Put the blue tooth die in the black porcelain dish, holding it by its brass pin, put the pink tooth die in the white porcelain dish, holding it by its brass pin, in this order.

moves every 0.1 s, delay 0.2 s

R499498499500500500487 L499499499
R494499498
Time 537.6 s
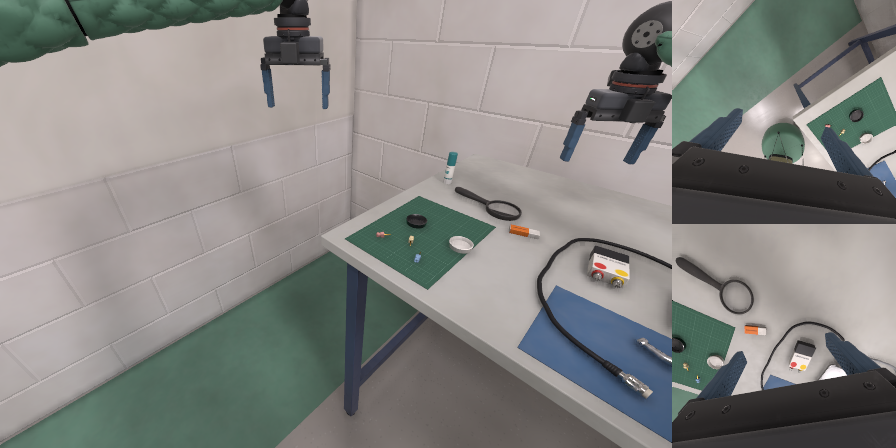C533 R637560396500600500599500487110e682523278 L484539424500600500599500487110e385502347

R487500496500501500473
R473502493500503500500
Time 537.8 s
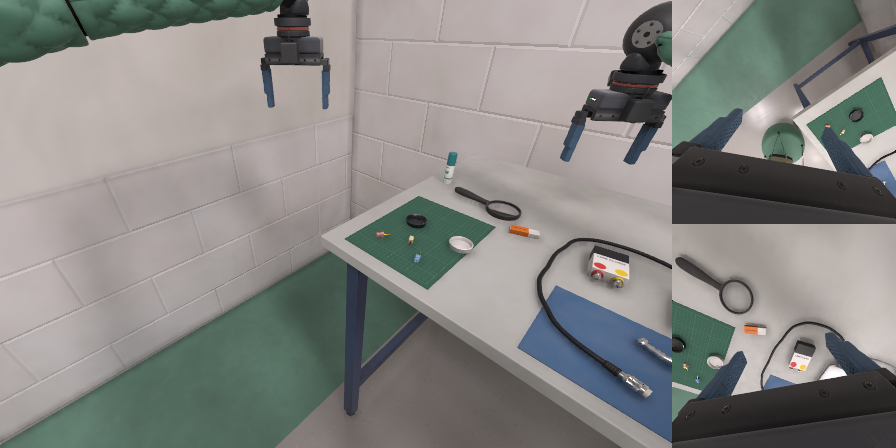C533 R637560396500600500599500487097e682523278 L484540424500600500599500487110e385502347

R458504490500505500487
R446507487500506500500e490494516
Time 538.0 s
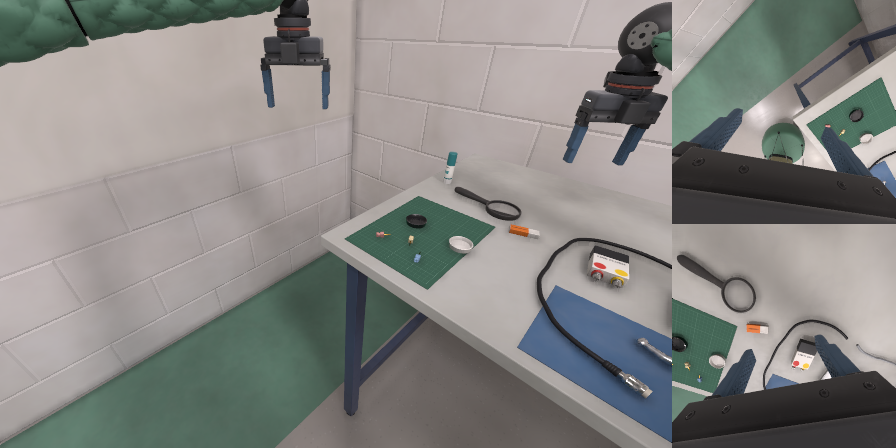C533 R632561394500600500599500485083e682523279 L484540424500600500599500487110e384502347

R440508485500506500486
R439508485500506500500
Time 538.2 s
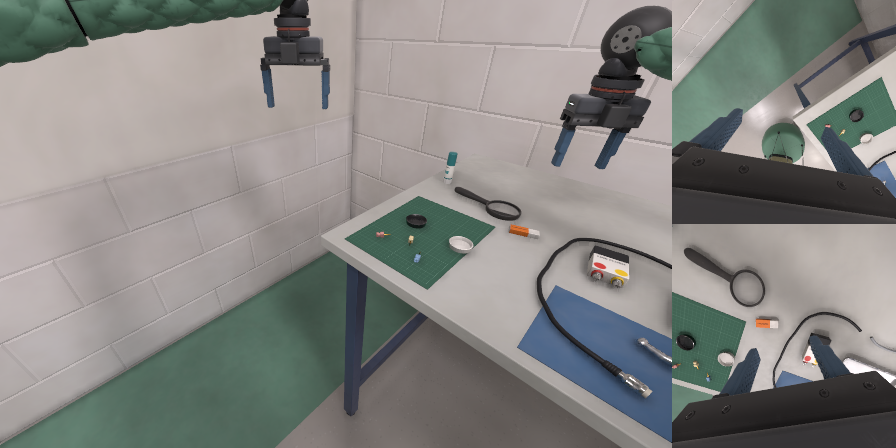C533 R621563392500600500598500480070e680522281 L484539424500600500599500487110e385502347

R438510485500507500487
R438512485500507500500e483494526
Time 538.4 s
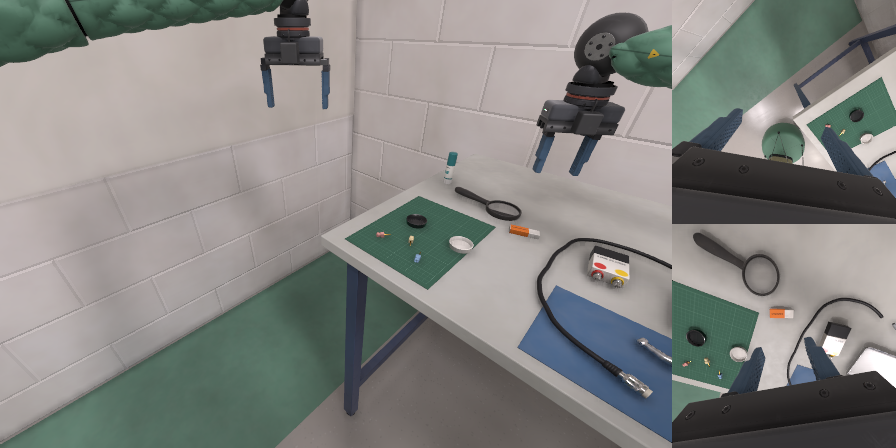C533 R608565389500600500597500476056e679521284 L484539424500600500599500487110e385502347

R438513484500507501487e480493528
R440514485500507501500e479494529
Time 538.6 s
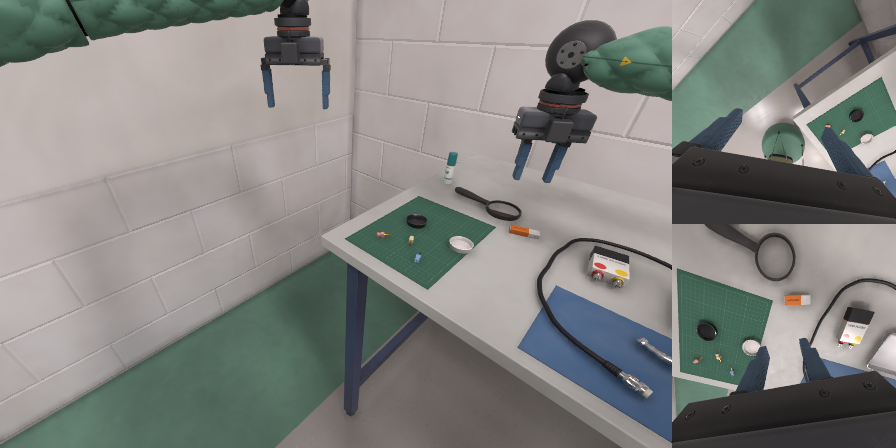C533 R595568386501600500596499471043e675519289 L484540424500600500599500487110e385502347

R440517485500507500500e477498532
R440521485500506500500e474498534
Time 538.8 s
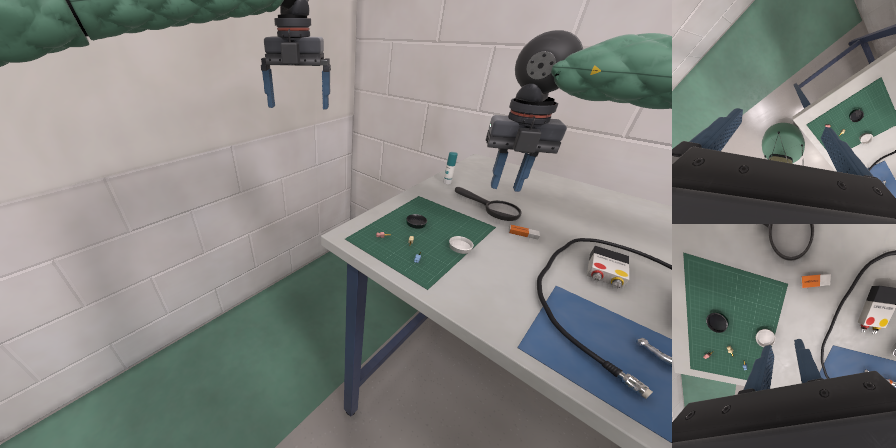C533 R582571383500600500594500466030e672517293 L484540424500600500599500487110e385502347

R442525486500506501500e473500534
R449529487500506501500e475503532
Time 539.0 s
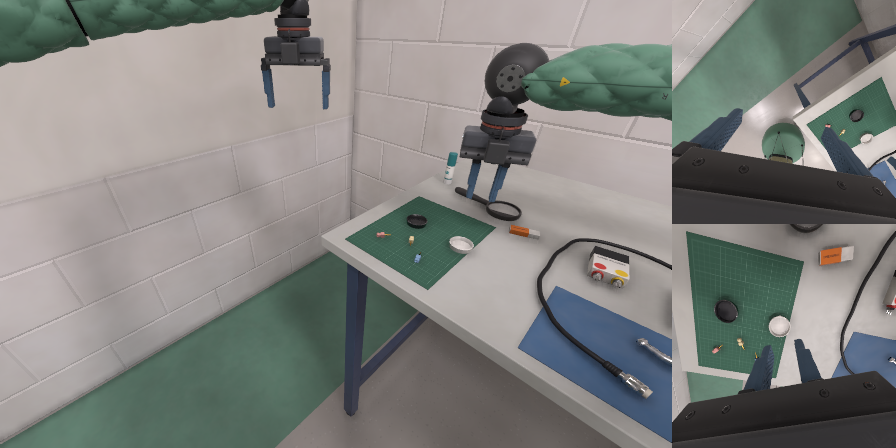C533 R570576380501600500592499461030e667516300 L484539424500600500599500487110e385502347

R457533489500506501500
R470533492500504500500
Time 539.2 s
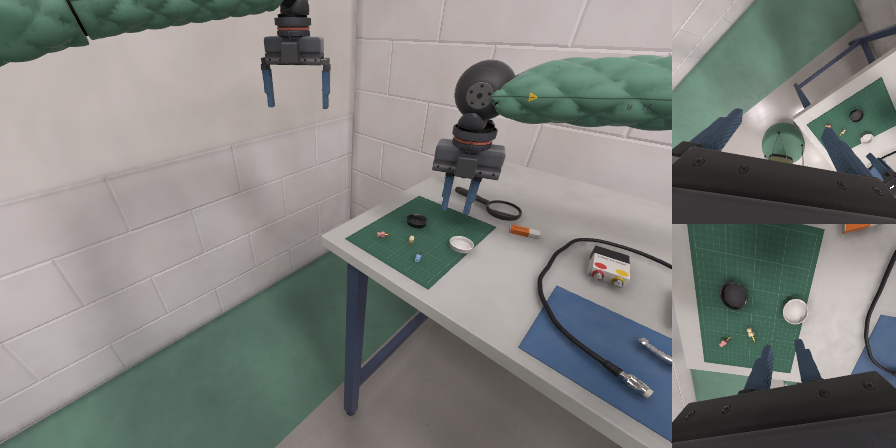C533 R558582377500600500590500457030e662516306 L484539424500600500599500487110e385502347

R483529495500502500500
R493521497
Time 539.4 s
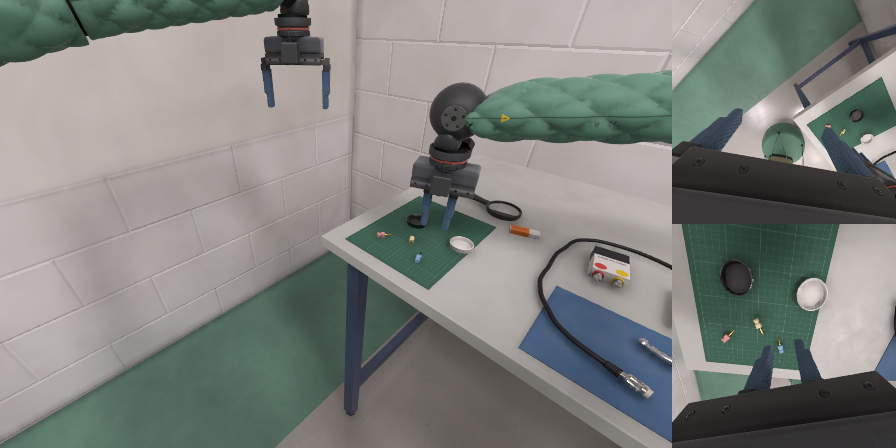C533 R552589376501600500589499454030e658517311 L484540424500600500599500487110e385502347

R498510498
R500502499
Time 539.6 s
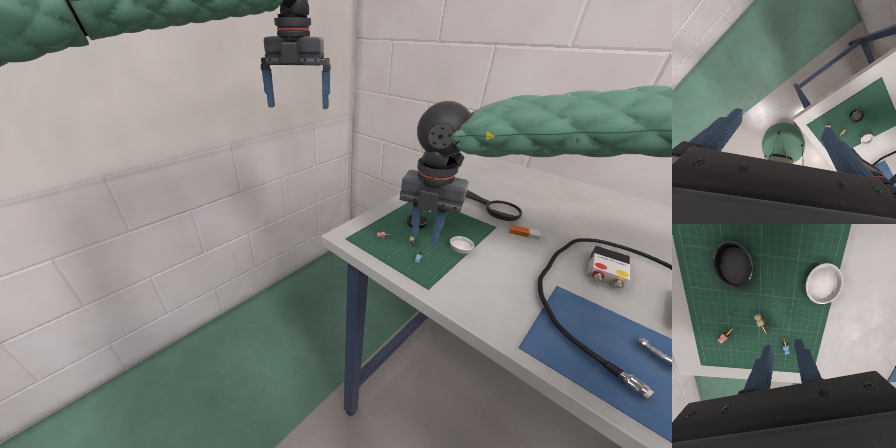C533 R550595375501600500588499453030e657520313 L484540424500600500599500487110e385502347

R500500499
hold
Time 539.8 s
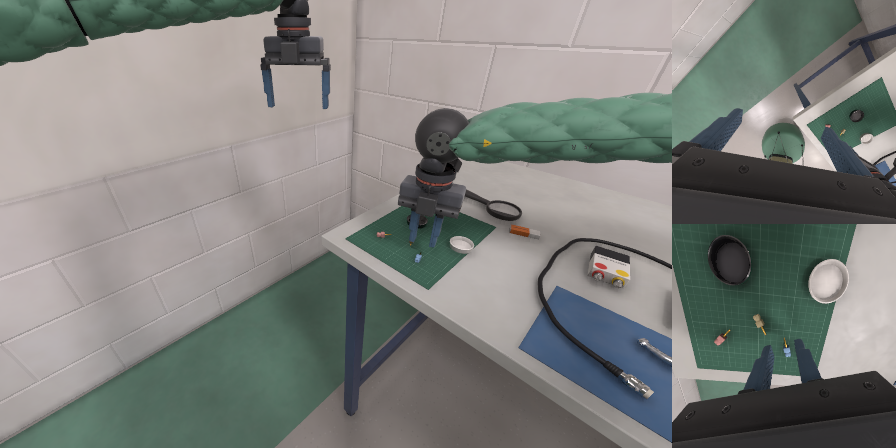C533 R549596375500600500588499453030e657520313 L484539424500600500599500487110e385502347

hold
hold
hold
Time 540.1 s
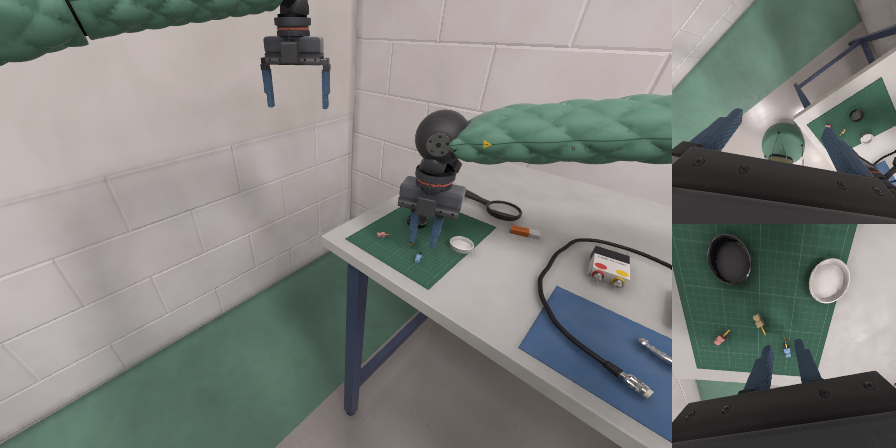C533 R549596375500600500588500453030e657520313 L484540424500600500599500487110e385502347

hold
R501498498
R501497498
hold
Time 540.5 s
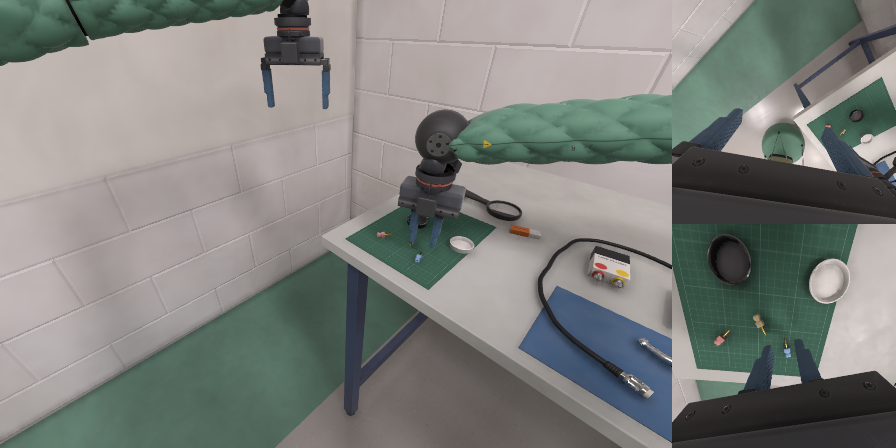C533 R549596375500600500588500453030e658520313 L484540424500600500599500487110e385502347

hold
hold
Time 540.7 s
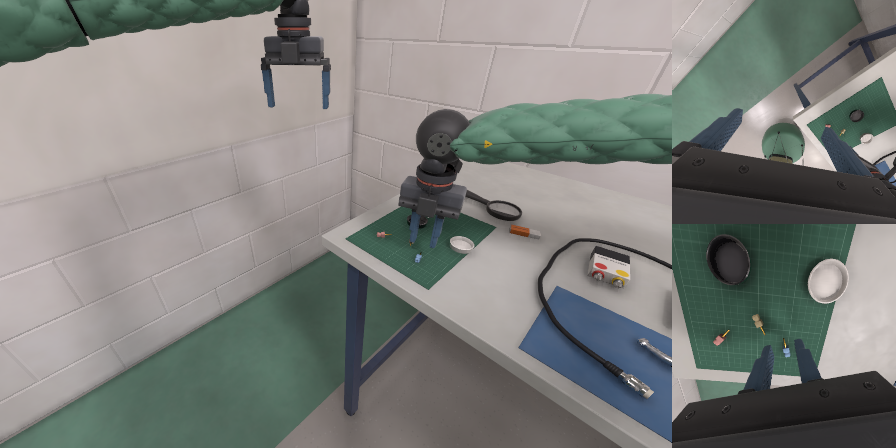C533 R550595375500600500588500453030e658520313 L484539424500600500599500487110e385502347

R501502499500500500487e498502503
R501506499
